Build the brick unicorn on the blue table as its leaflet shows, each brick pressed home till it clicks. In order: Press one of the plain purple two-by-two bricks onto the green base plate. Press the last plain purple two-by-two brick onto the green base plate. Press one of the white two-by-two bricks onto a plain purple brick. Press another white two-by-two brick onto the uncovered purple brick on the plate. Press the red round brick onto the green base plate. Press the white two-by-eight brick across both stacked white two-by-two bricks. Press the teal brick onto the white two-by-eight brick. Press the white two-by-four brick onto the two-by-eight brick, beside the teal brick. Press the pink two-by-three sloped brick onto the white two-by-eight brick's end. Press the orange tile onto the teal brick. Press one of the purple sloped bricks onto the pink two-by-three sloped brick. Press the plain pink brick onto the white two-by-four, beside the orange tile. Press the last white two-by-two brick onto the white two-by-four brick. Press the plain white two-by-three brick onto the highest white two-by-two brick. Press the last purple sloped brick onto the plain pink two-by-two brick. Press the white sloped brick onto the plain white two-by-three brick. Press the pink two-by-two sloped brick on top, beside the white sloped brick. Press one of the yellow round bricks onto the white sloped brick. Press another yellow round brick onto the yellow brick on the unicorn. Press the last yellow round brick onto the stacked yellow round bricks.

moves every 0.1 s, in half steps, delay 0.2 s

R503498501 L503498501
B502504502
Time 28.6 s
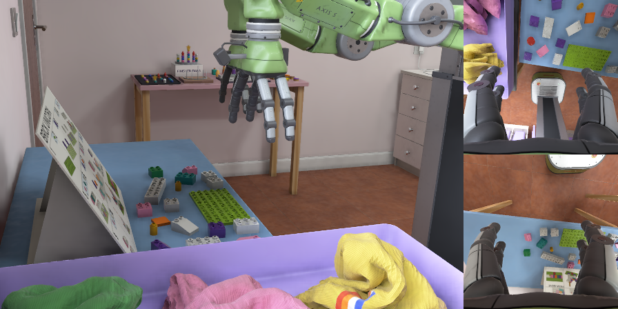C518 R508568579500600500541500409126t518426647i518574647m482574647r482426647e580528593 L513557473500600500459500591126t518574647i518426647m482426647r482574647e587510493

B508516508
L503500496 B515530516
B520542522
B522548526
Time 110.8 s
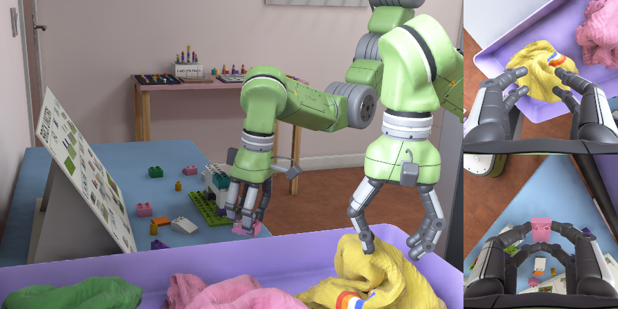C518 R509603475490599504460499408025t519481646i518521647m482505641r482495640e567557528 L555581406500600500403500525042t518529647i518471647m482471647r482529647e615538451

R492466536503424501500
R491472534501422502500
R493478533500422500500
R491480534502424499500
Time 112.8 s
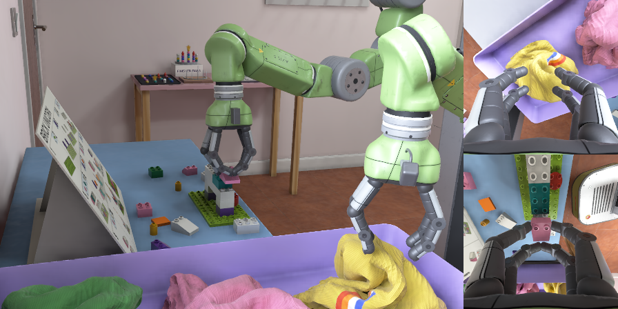C518 R501589503504599490596500530025t519481646i518521647m482505641r482495640e566545544 L555581406500600500403500525042t518529647i518471647m482471647r482529647e615538451

hold
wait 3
R501506502500498500500
R501512502500496500500
R499514503
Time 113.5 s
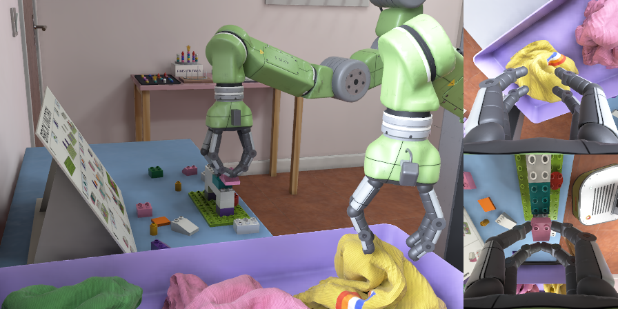C518 R501590503503599490595500530025t519481646i518521647m482505641r482495640e566546544 L555581406500600500403500525042t518529647i518471647m482471647r482529647e615538451

R500512504e500500500
R502512504e501500502
R504510503
R501510502
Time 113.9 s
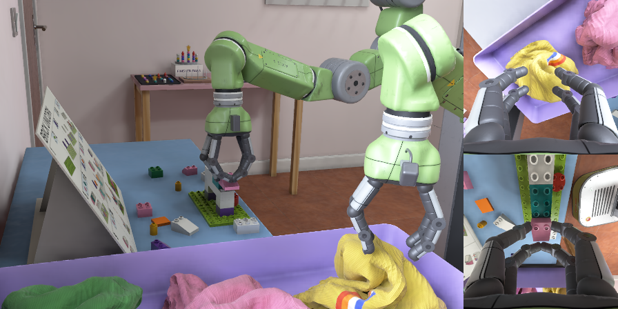C518 R501593503503599490595500532025t519481646i518521647m482505641r482495640e566546544 L555581406500600500403500525042t518529647i518471647m482471647r482529647e615538451

R501506502
R501504502
R503504501
R503506501
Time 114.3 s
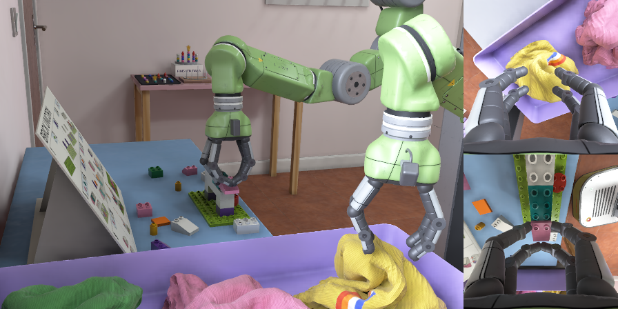C518 R501595503503599490595500531025t519481646i518521647m482505641r482495640e566547544 L555581406500600500403500525042t518529647i518471647m482471647r482529647e615538451

R503508501
R501508502
R501510502
R501510502
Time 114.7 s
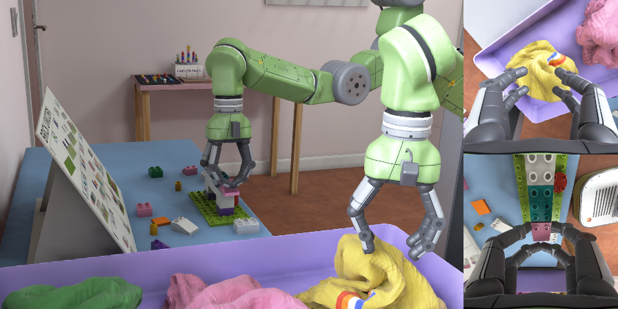C518 R501596503503599490595500531025t519481646i518521647m482505641r482495640e566548544 L555581406500600500403500525042t518529647i518471647m482471647r482529647e615538451

R504510503
hold
hold
hold
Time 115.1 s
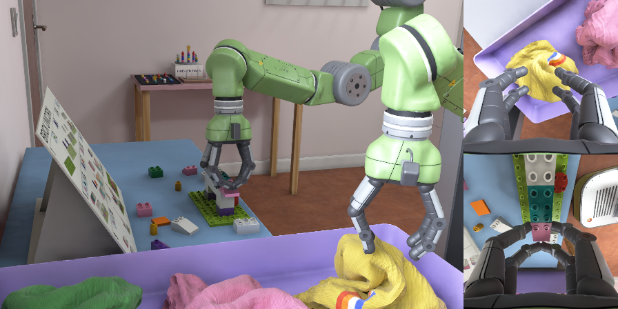C518 R501597503503599490595500531025t519481646i518521647m482505641r482495640e566548544 L555581406500600500403500525042t518529647i518471647m482471647r482529647e615538451

R504506503t500516494i500475491m500487494r500513494
R503504501t500499500i500499500m500499500r500501500
R503502501i500501500m500501500r500499500
R501500502t500499500i500501500m500501499r500499499 L501498502
R501496502t500499500i500501500m500501499r500499499
R503492501t500498500i500502500m500502500r500498500
R503482501t500491500i500507500m500514503r500486503
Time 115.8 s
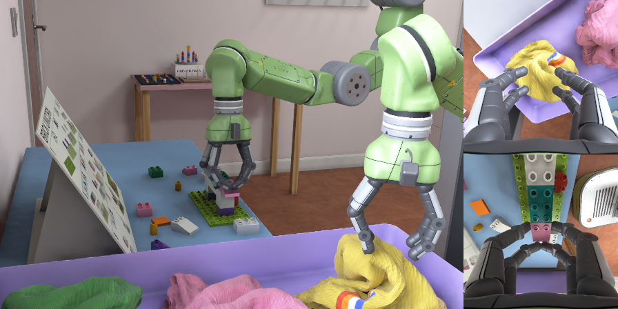C518 R501597503503599490595500531030t519479646i518524647m482507642r482493641e566548544 L555581406500600500403500525042t518529647i518471647m482471647r482529647e615538451

R502470504t500486500i500512500m500522505r500477505
R499452514501500502500t500484500i500515499m500527504r500473504
R496436531504500503500t500487500i500513499m500523502r500477502
R492438557507500501500t500493500
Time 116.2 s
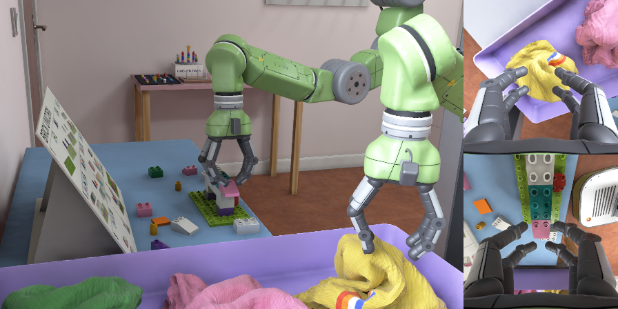C518 R501593503503599490595500531045t519470647i518530647m482519644r482481644e566547544 L555581406500600500403500525042t518529647i518471647m482471647r482529647e615538451

R488448579510500502500m500508500
R487466586510500502500i500501500r500497500
R488480579508500502500
R492494561507500501500
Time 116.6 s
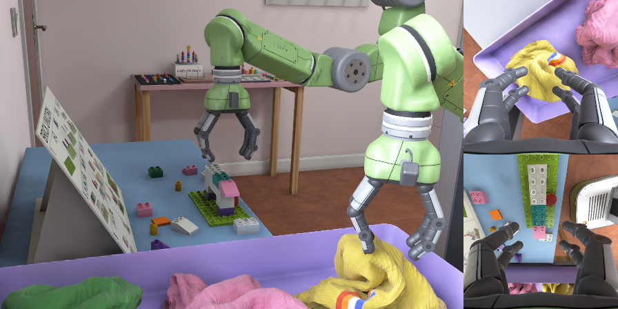C518 R499581515501600494595500531069t519458647i518543646m482541646r482459646e567540547 L555581406500600500403500525042t518529647i518471647m482471647r482529647e615538451

R495504541507500501500
R498508522
R498508510
R500506504
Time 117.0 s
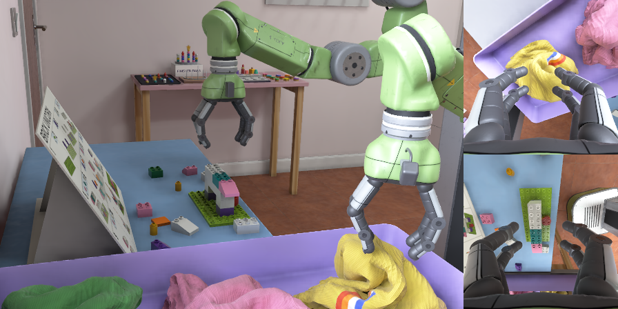C518 R497579527501600499595500531070t519457647i518543646m482543646r482458646e567537551 L555581406500600500403500525042t518529647i518471647m482471647r482529647e615538451

hold
R503498501
hold
hold
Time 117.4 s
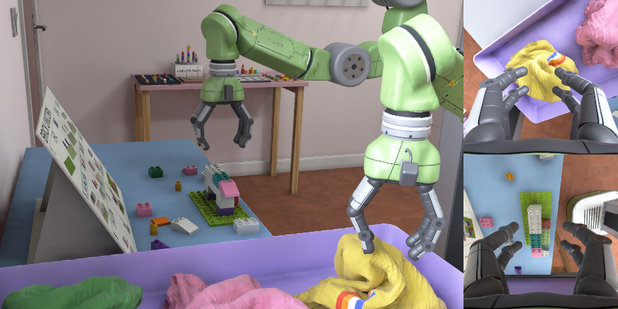C518 R496581529501600500595500531070t519457647i518543646m482543646r482458646e567538551 L555581406500600500403500525042t518529647i518471647m482471647r482529647e615538451

B498493498
B494481494
B490467491
B487456487
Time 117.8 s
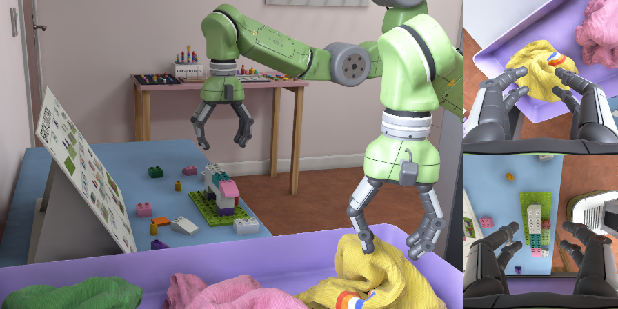C518 R496580530500600500595500531070t519457647i518543646m482543646r482458646e567538552 L554581406500600500403500525042t518529647i518471647m482471647r482529647e615538451

B484447485
B482443483
B483443484
B484447484
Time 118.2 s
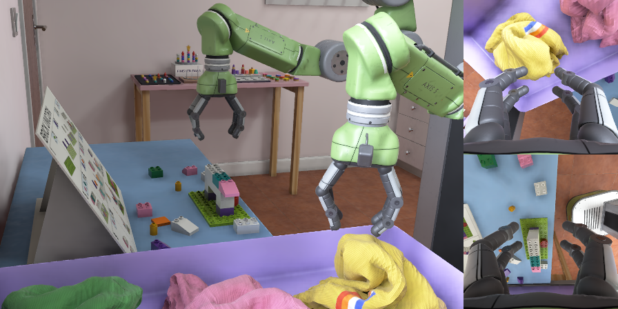C518 R492581553500600500596500528070t519457647i518543646m482543646r482458646e564538572 L546581428500600500404500528042t518529647i518471647m482471647r482529647e608538470

B486455486
B489466489
B493478494
B498490497
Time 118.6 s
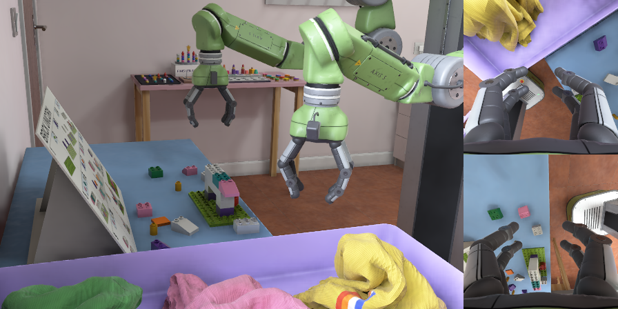C518 R488581584501600500597499523070t519457647i518543646m482543646r482458646e561538599 L536581456500600499406500533042t518529647i518471647m482471647r482529647e599538495

B505500498
B516506496
B527508493
B537510489
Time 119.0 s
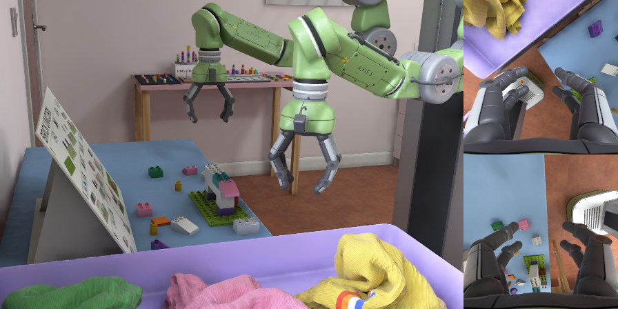C518 R487580592500600500598500522070t519457647i518543646m482543646r482458646e560538605 L533580463500600499406500534042t518529647i518471647m482471647r482529647e597538501

B545511487
B550512486
B551513485
B551514485
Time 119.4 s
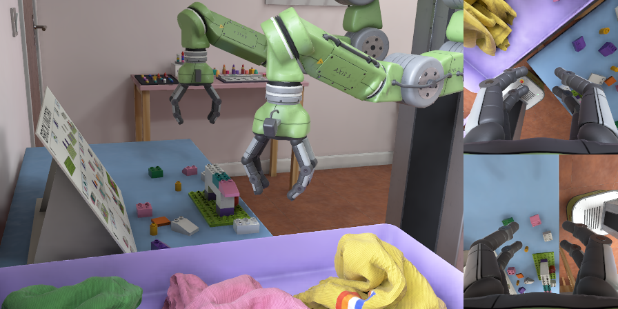C518 R476580585500600500598500519070t519457647i518543646m482543646r482458646e549538598 L518581456499600500407500537042t518529647i518471647m482471647r482529647e583538492

B548513486
B542511488
B534509490
B525507493
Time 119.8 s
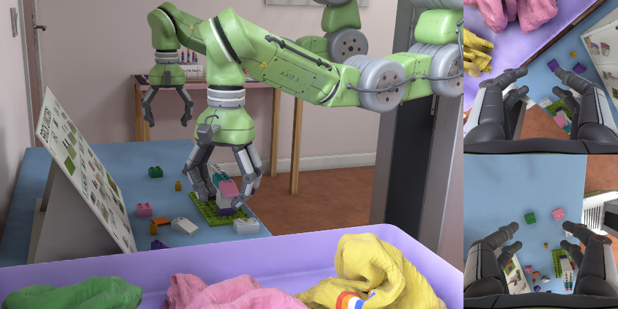C518 R459581577500600500599500515070t519457647i518543646m482543646r482458646e533538587 L495581446500600500409500541042t518529647i518471647m482471647r482529647e562538480

B515504496
hold
hold
hold
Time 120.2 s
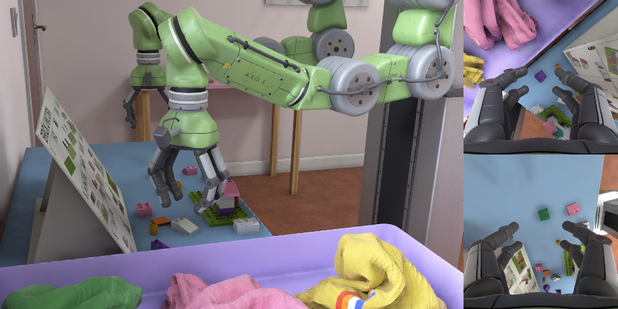C518 R449581574501600500599499512070t519457647i518543646m482543646r482458646e524538581 L483581441500600500410500543042t518529647i518471647m482471647r482529647e551538474

hold
hold
hold
hold
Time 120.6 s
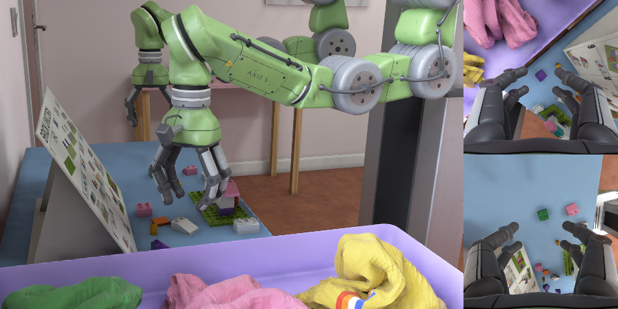C518 R450580574500600500599500512070t519457647i518543646m482543646r482458646e524538582 L484580442499600500410500543042t518529647i518471647m482471647r482529647e551538474

hold
hold
hold
Lt500501500i500498500m500498500r500502500
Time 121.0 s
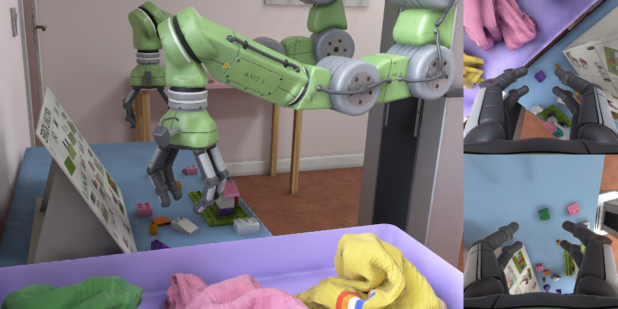C518 R450581574501600500599499512070t519457647i518543646m482543646r482458646e524538581 L483581442500600500410500543042t518529647i518471647m482471647r482529647e551538474

Lt500511503i500488503m500488503r500511503
Lt500525503i500473503m500473503r500527503
Lt500536501i500465501m500465501r500535501
Lt500533497i500467497m500467497r500533497
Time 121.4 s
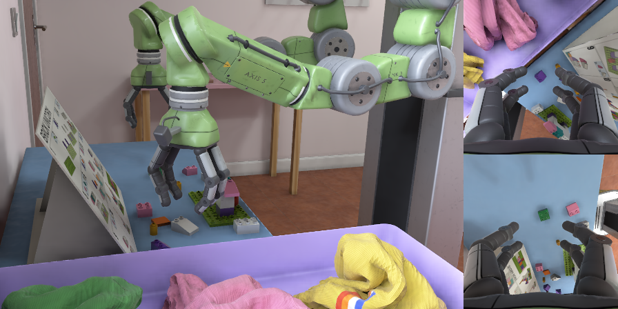C518 R450581574500600500599500512070t519457647i518543646m482543646r482458646e524538581 L483581442500600500410500543049t518533648i518468648m482468648r482532648e551538474

Lt500518496i500480496m500480496
Lt500508497
hold
Lt500501500
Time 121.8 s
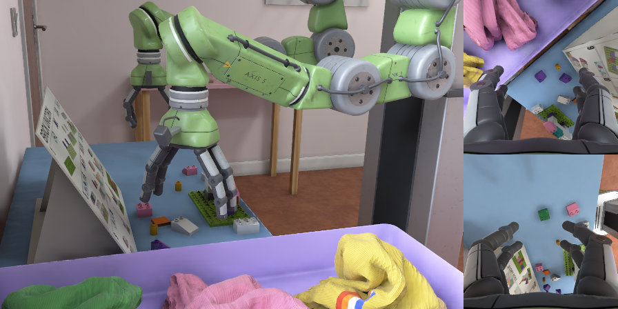C518 R450581574500600500599500512070t519457647i518543646m482543646r482458646e524538581 L483581442500600500410500543126t518572647i518429648m482429648r482571648e551538474

hold
L500494504500498500500t500491500i500505500m500505500r500495500
L498486510500496500500t500487500i500511500m500511500r500490500
L494480523500490500500t500489500i500512500m500512500r500489500
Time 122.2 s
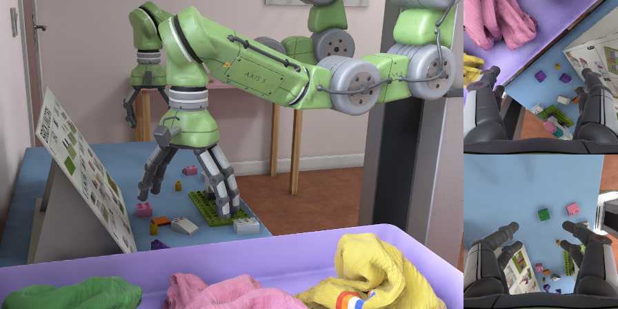C518 R450581574500600500599500512070t519457647i518543646m482543646r482458646e524538581 L483581442500600500410500543126t518574647i518426646m482426646r482574647e551538474

L488482545500480500500t500492500i500511500m500511500r500490500
L481490562500472500500t500494500i500511500m500511500r500490500
L478498573500468500500t500495500i500512500m500512500r500490500
L477506576500466500500t500495500i500511500m500511500r500490500
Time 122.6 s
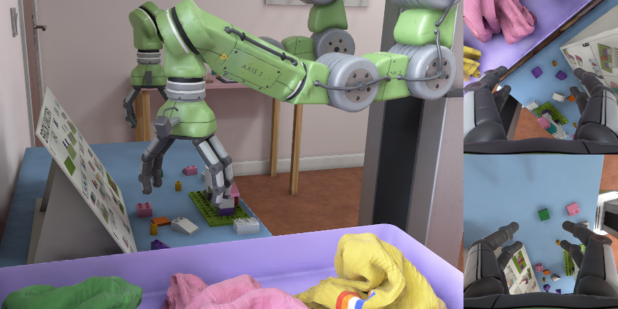C518 R450581574500600500599500512070t519457647i518543646m482543646r482458646e524538581 L482578447500600500406500535104t518560647i518440647m482440647r482561647e550537476

L476512574500466500500t500494500i500512497m500512497r500490500
L474516575501466502500t500493500i500512492m500512492r500489496
L477520576501466502500t500492500i500513486m500513486r500489492
L477524576503466501500t500491497i500511487m500511487r500488486
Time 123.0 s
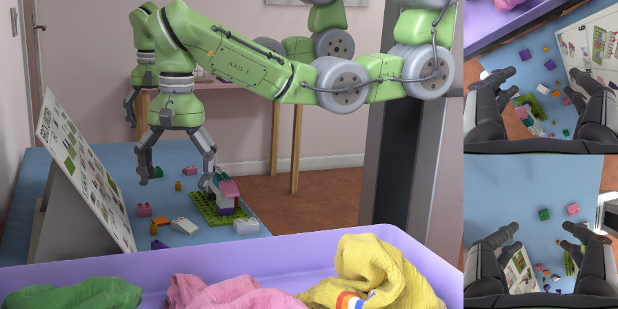C518 R450581574500600500599500512070t519457647i518543646m482543646r482458646e524538581 L476579463500600499401500511082t518553647i518454646m482454646r482549647e548540481

L476526574502466499500t500491493i500503493m500503493r500489487
L477530571500466500500t500491490i500503497m500503497r500497493
L477536571501468502500t500490487i500502499m500502499r500497497
L478542573501468502500t500490494
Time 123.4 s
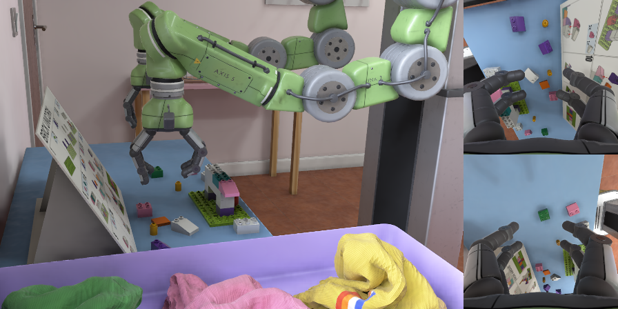C518 R450581574500600500599500512070t519457647i518543646m482543646r482458646e524538581 L471584479501600500401500486056t518541644i518469632m482469632r482532634e544545487

L478550570501468502500t500493501i500512496m500512496r500487495
L481558562501470502500t500504502i500501500m500501500r500499500
L486564550501476502500t500501496
L489564535501484502500t500499495r500505502
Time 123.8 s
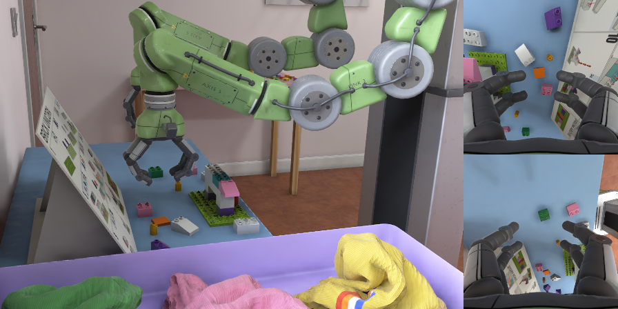C518 R450581574500600500599500512070t519457647i518543646m482543646r482458646e524538581 L466593495501600499407500463040t518529635i518473630m482473630r482527630e540551493

L496554518501490502500t500497498i500504498m500504498r500496498
L501538506t500493498i500514494m500514494r500486494
L502522499t500499499i500498500m500498500r500501500
L503512496
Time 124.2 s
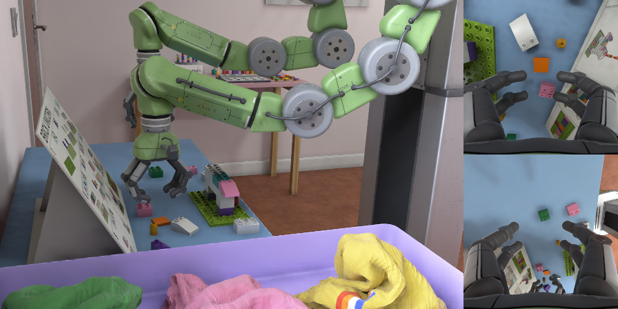C518 R450581574500600500599500512070t519457647i518543646m482543646r482458646e524538581 L463607503501600499413500451040t518530631i518473630m482473630r482528630e539555496

L504504498i500491503m500491503
hold
hold
hold
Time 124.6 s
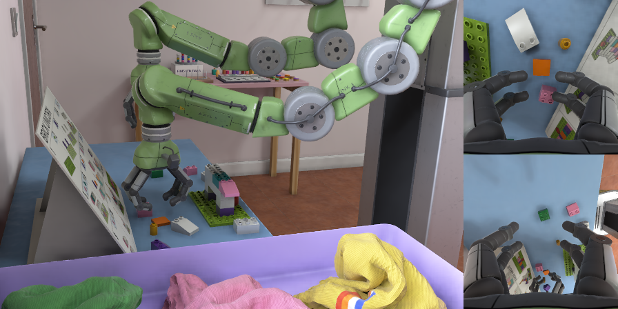C518 R450581574500600500599500512070t519457647i518543646m482543646r482458646e524538581 L463610503500600500413500450040t518528630i518472630m482472630r482527630e539556496

hold
L502514499t500495500i500502500m500502500r500498500e499514498
L502528499t500493500i500505500m500505500r500495500
L504532498
L502528499i500505500m500505500r500496500
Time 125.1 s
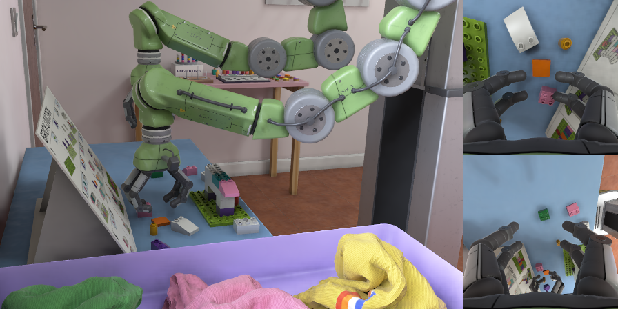C518 R450581574500600500599500512070t519457647i518543646m482543646r482458646e524538581 L463613503500600499413500450038t518526630i518472630m482472630r482527630e540557496

L502524499i500505500m500505500r500496500
L502514499i500505500m500505500r500496500
Lt500499501i500505500m500505500r500496500
Lt500499502i500500501m500504501r500496501
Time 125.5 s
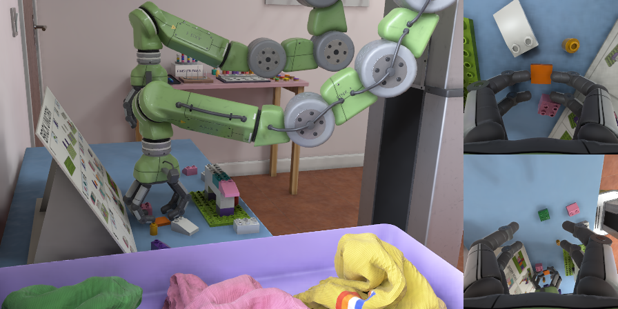C518 R450581574500600500599500512070t519457647i518543646m482543646r482458646e524539581 L463618503500600499413500450026t518521629i518478630m482478630r482522630e540559496

Lm500504500r500496500
L504506500502500499500t500498501m500505500r500495500
Lt500497501m500505500r500495500
Lm500505500r500495500
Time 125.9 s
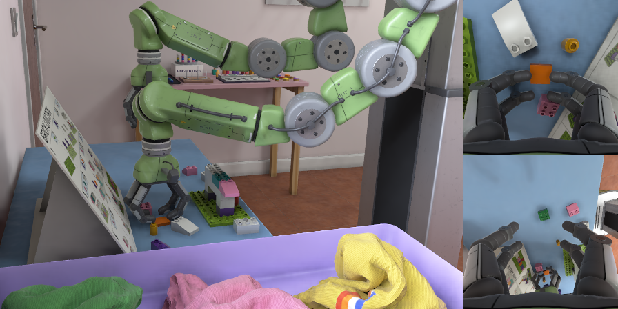C518 R450581574500600500599500512070t519457647i518543646m482543646r482458646e524539581 L463618503500600499413499450024t518519629i518479631m482483631r482517631e540559496

Lt500498502m500505500r500495500
Lt500497502m500505500r500495500
Lm500505500r500495500
Lt500497501m500505500r500495500
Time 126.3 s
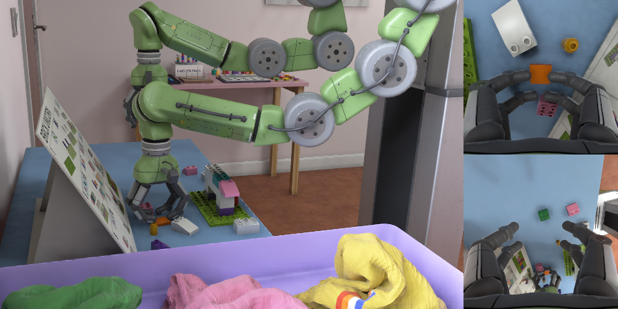C518 R450581574500600500599500512070t519457647i518543646m482543646r482458646e524539581 L463618503500600499413500450022t518517629i518478631m482489631r482511631e540559496

Lt500497501i500501499m500504500r500495500
Lt500497501
Lt500497502
L506504499t500497502
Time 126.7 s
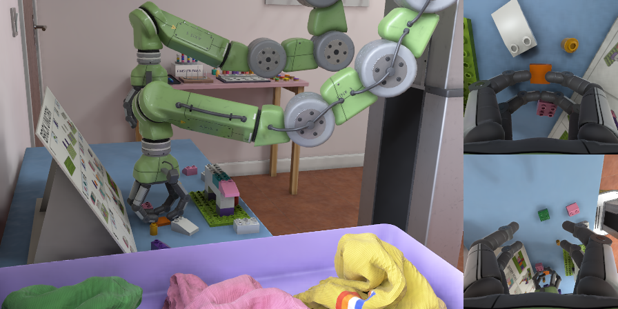C518 R450581574500600500599500512070t519457647i518543646m482543646r482458646e524539581 L463618503500600499413500450018t518513629i518478631m482493631r482507631e540559496

L506492499
L507478501t500497501
L508450502t500496500
L515428508500502500500t500496500
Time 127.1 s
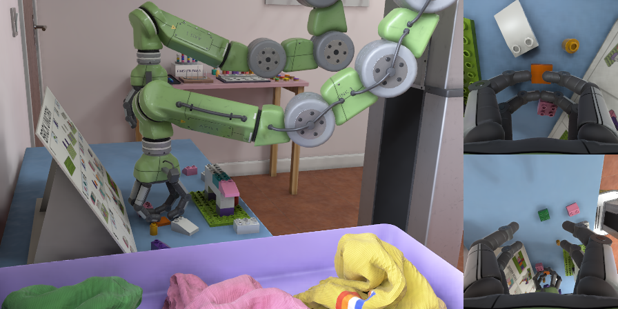C518 R450581574501600500599500512070t519457647i518543646m482543646r482458646e524539581 L463617503500600500413500450014t518509631i518479630m482493632r482506632e540559496

L534420518500506500500t500501500i500502500m500504498r500496498
L553424531500510500500t500499498i500506498m500508496r500493496
L566434540500514500500i500506498r500492496
L575444544501514497500
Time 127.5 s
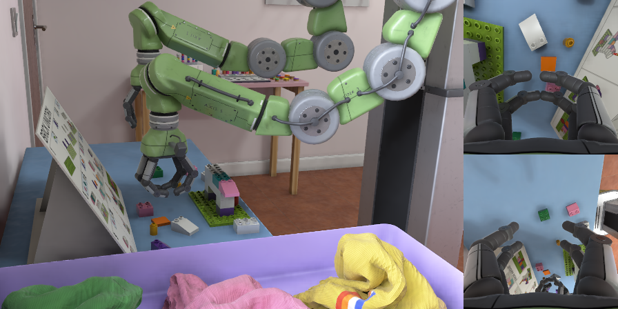C518 R450581574501600500599499512070t519457647i518543646m482543646r482458646e524539581 L467604505500600500412500452010t518506630i518479630m482493632r482506632e542558496

L581456545501514497500m500507496
L581466545501516497500r500493496
L574480542499514498500m500506496r500494496
L563494537499512498500t500499500
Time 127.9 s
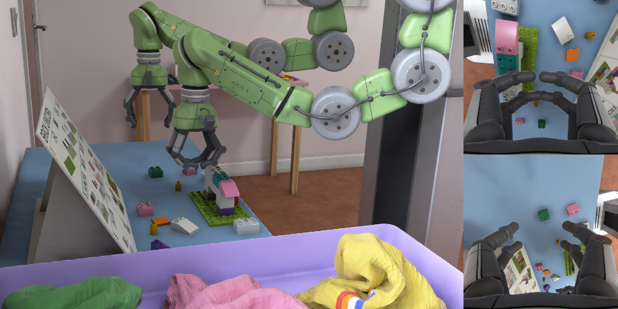C518 R450581574501600500599499512070t519457647i518543646m482543646r482458646e524539581 L484591515499600500407499462004t518505628i518485629m482494631r482506631e553556499

L542510523501508497500
L522520511m500505496r500495496
L508520502i500501500
L503514501
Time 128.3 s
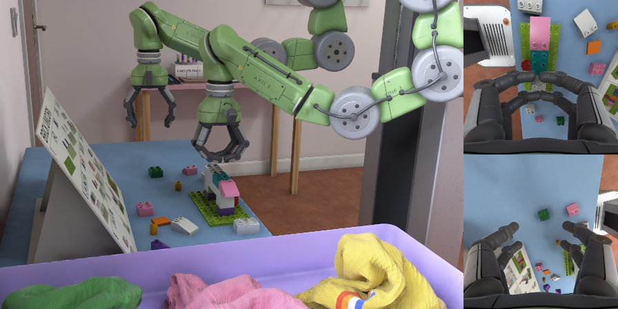C518 R450581574501600500599500512070t519457647i518543646m482543646r482458646e523539581 L495591521500600500405500469003t518504628i518485628m482494631r482506631e563556499

Lr500496497
Lm500504497e516460496
hold
hold
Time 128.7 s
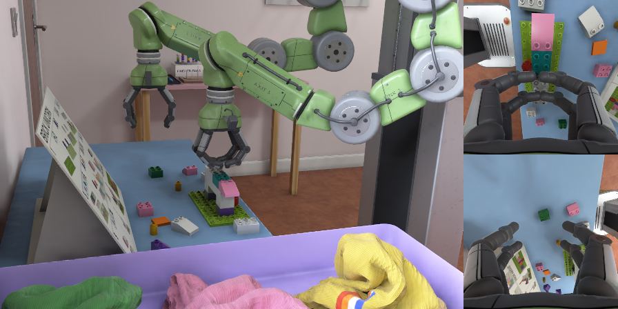C518 R450581574501600500599500512070t519457647i518543646m482543646r482458646e523539581 L495594522500600500405500469002t518504628i518486628m482494630r482506630e564558499

hold
Lm500503497r500497497
hold
Lm500503498r500497498
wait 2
L494492494t500502501i500499500m500500499r500500499
L484484488500498500500t500511503i500493501m500489501r500511501
L462486475500492500500t500521502i500487502m500477502r500523502e468480499
L442496463500488500500t500522502i500487502m500476501r500524501e455478497
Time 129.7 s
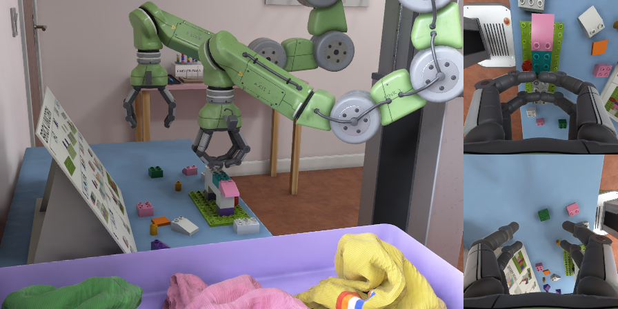C518 R450581574500600500599500512070t519457647i518543646m482543646r482458646e523539581 L495593521500600500405500469002t518504629i518486628m482493629r482506629e563558499

L426508455501486502500m500484500e445480495
L422520451499486503500m500493500r500507500e441488491
L421532449499484503500m500499500r500501500
L425540452499486503500
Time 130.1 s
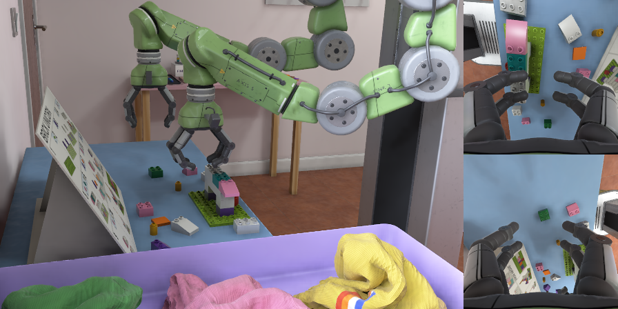C518 R450581574500600500599500512070t519457647i518543646m482543646r482458646e524538581 L483593515501600500407501462039t518528631i518473631m482470631r482530630e554553499

L438548460499488503500t500500499m500501500r500499500
L455552470499490503500m500501500r500499500
L475548484m500501500r500499500
L492536493m500501500r500499500
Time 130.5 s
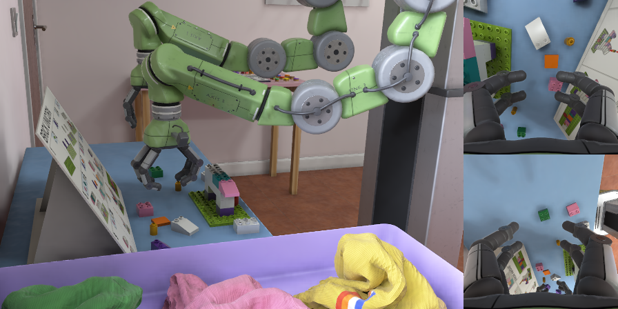C518 R450581574500600500599500512070t519457647i518543646m482543646r482458646e524539581 L467601505501600500412501453042t518530631i518471631m482469631r482531631e542553497

L501524497
L502514499m500501500r500499500
L502506499
hold
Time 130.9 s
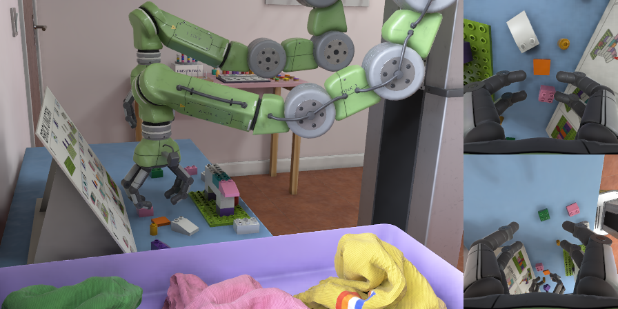C518 R450581574500600500599500512070t519457647i518543646m482543646r482458646e524539581 L463609503500600500413500451042t518529631i518471631m482470631r482530631e540555496

hold
hold
hold
L503514501t500495500i500505500m500505500r500495500
L502530499500498500500
